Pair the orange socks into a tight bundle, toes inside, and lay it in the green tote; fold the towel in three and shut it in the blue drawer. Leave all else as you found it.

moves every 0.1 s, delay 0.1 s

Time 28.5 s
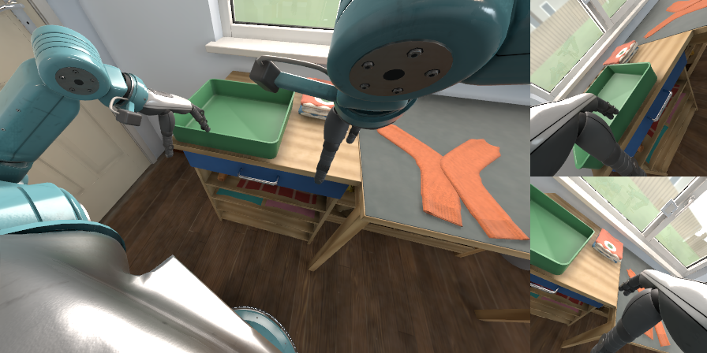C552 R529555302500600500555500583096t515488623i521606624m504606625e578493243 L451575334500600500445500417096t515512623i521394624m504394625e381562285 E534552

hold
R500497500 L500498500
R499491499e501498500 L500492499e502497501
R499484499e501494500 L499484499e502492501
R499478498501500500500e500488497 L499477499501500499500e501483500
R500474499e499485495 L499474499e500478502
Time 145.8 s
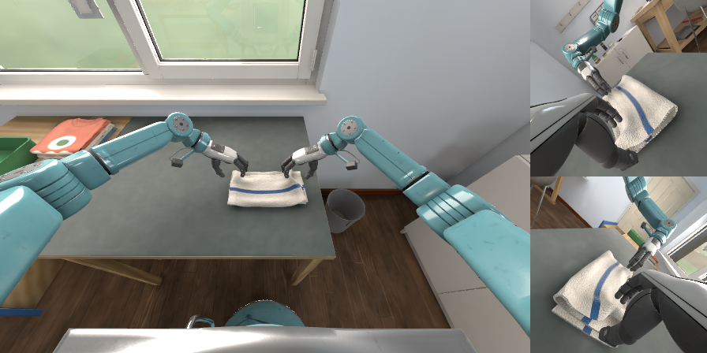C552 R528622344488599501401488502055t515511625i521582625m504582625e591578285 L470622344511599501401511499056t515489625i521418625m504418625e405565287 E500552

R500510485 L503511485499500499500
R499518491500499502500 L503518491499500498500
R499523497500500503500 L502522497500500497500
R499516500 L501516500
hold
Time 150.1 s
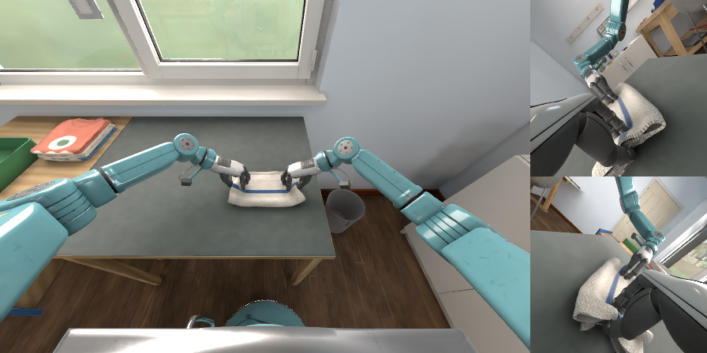C552 R521629338475597501403475502014t515521625i522550625m504551626e592585279 L479629338524597501403524499018t513483625i522450626m504449626e405573284 E500552

R500486499500500497500t504537489i497481491m501491494 L501487499500500503500t506455484i496525487m502513492
R500475497499500494500t506548478i496472483m501486490 L501475497500500506500t506454479i497527484m502515491
R500467489499500493500t506545477i496470482m501485490 L501466489500500507500i498527484m502514492
R500463478500500493500t506544478m500484491 L501463479500500507500t506457479i497527483m503514492e482472500
R501462468500500494500t506545477e523484496 L501462468500500506500t506456479i496527483m502516492e478472496
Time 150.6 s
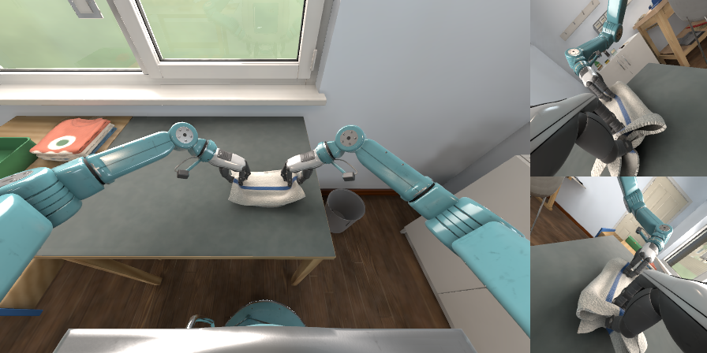C552 R521618334484599501401484502006t514529624i521549625m504551625e595581280 L479618334516599501401516499004t515472624i521454624m504452625e402567284 E500552

R502468467499500496500i495470482m502483491e521486495 L501467467499500504500t506456478m502516491e480478494
R501484480499499498500t506545477m501482490 L500483480499500502500t506456478
R501496494t506546477 L499496494t506455478
Rt507546476m502482490
Rt507547476m502481490
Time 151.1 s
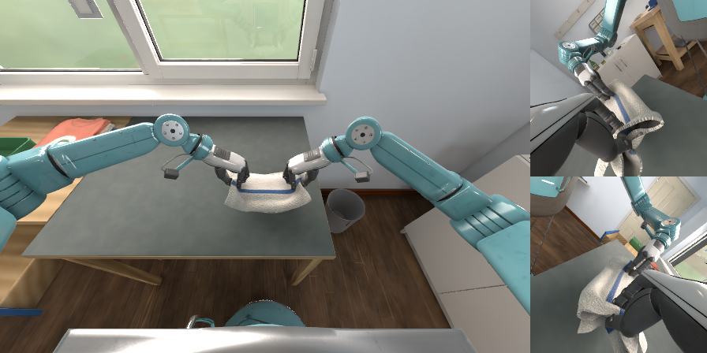C552 R522607324488599501401488502005t514529624i522549625m503551626e602576279 L480607324511599500401511499003t515470624i521452625m504452626e395558283 E500552

L499500500
Rm502481489
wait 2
B500501500
B499504500
B499508500
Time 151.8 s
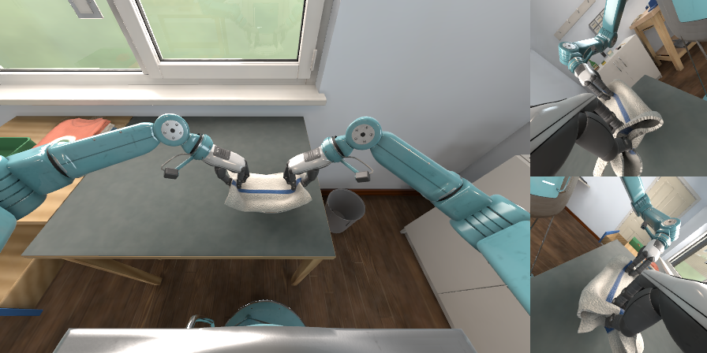C552 R522607324488599500401488502005t515529625i522549625m504550627e602576279 L480607324511599500401511499003t515470624i521452625m504452626e394558283 E500552

B498512500
B497517500
B496521500
B495525499
B494530499
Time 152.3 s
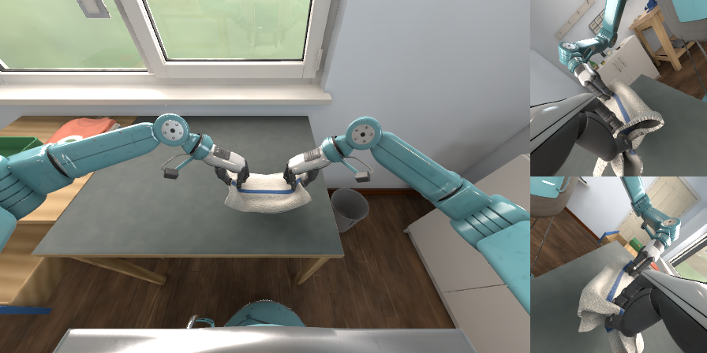C552 R522607324488599500401488502005t515529625i522549625m504550627e602576279 L480607324511599500401511499003t515470624i521452625m504452626e394558283 E500552

B494534499
B493538500
B492542500
B492545499
B491548499
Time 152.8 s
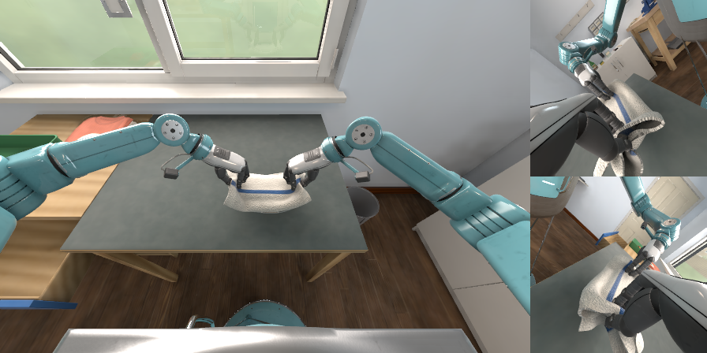C552 R522608324488599500401488502005t515529625i522549625m504550627e599576278 L480607324511599500401511499003t515470624i521452625m504452626e392558282 E500552

B490552499
B490555499
B490558499
B489560500
B488562500
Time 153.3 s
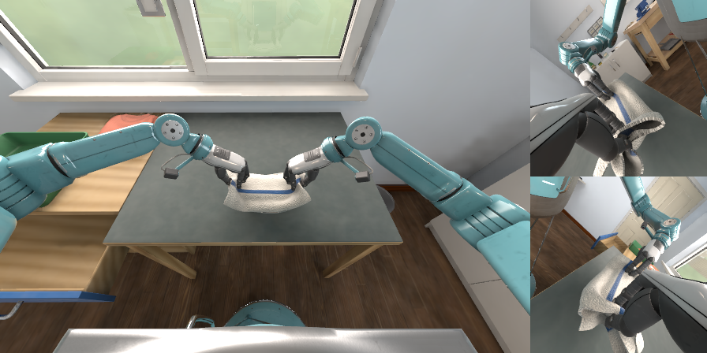C552 R522608324488599500401488502005t515529625i522549625m504550627e599576278 L480607324511599500401511499003t515470624i521452625m504452626e391558282 E500552

B488565499
B488567499
R500500501 B488568499
B487570499
B487571499
